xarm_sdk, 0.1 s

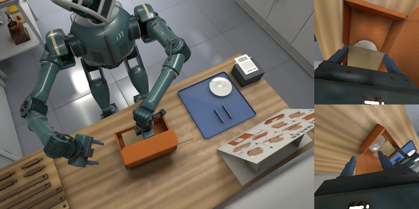R 571 -185 198, 0 42 -91, -80 55 25, 65. L 542 26 113, 0 -1 -100, 100 1 0, 99. Base. Camera 910 -34 1121, -44 14 -89, 36 93 -3
right.set_servo_cartesian([571.4, -184.8, 197.6, 164.3, 19.7, -130.0])
right.set_gripper_position(501)
left.set_servo_cartesian([542.3, 26.5, 113.3, -179.7, 0.4, 90.8])
left.set_gripper_position(768)
base.move(0.0, 0.0, 0.0)

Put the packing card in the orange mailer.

right.set_servo_cartesian([571.8, -184.7, 197.4, 164.3, 19.7, -130.0])
left.set_servo_cartesian([544.4, 27.2, 66.8, -179.5, 0.2, 90.8])
left.set_gripper_position(740)
base.move(-0.1, 0.0, 0.0)
